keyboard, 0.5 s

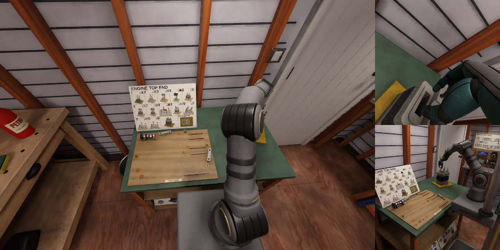R 337 509 574, 7 100 -1, 27 -1 96, 17, tips 13 19 105, 13 60 106, 6 37 62. Base. Camera 745, 0 76 65, 100 0 0

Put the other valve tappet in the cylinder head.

> a118 f55 s5 e4 j1 x1
